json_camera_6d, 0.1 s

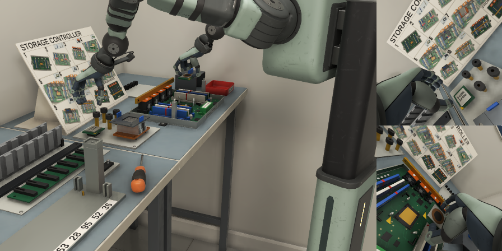R -4 -173 1500, -2 93 36, -90 -17 39, 25, tips 14 13 91, 13 65 91, 5 37 54, -8 34 49. L -284 -73 1224, -2 93 36, 93 14 -33, 40, tips 12 -13 105, 17 -66 105, 4 -66 105, -11 -66 102. Base. Camera 481, 2 -93 -36
{"right": {"position": [-0.004, -0.173, 1.500], "rotation": [-0.428, 0.317, -0.847, -0.904, -0.170, 0.393], "gripper": 0.025, "thumb": [0.014, 0.013, 0.091], "index": [0.013, 0.065, 0.091], "middle": [0.005, 0.037, 0.054], "ring": [-0.008, 0.034, 0.049]}, "left": {"position": [-0.284, -0.073, 1.224], "rotation": [0.357, -0.331, 0.874, 0.934, 0.144, -0.327], "gripper": 0.040, "thumb": [0.012, -0.013, 0.105], "index": [0.017, -0.066, 0.105], "middle": [0.004, -0.066, 0.105], "ring": [-0.011, -0.066, 0.102]}, "base": [0.000, 0.000, 0.000]}

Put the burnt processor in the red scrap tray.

{"right": {"position": [0.023, -0.194, 1.540], "rotation": [-0.556, 0.282, -0.781, -0.830, -0.219, 0.512], "gripper": 0.010, "thumb": [0.014, 0.022, 0.089], "index": [0.015, 0.056, 0.088], "middle": [0.005, 0.038, 0.053], "ring": [-0.008, 0.035, 0.048]}, "left": {"position": [-0.284, -0.074, 1.225], "rotation": [0.357, -0.330, 0.874, 0.934, 0.144, -0.328], "gripper": 0.040, "thumb": [0.012, -0.013, 0.105], "index": [0.017, -0.066, 0.105], "middle": [0.004, -0.066, 0.105], "ring": [-0.011, -0.066, 0.102]}, "base": [0.000, 0.000, 0.000]}
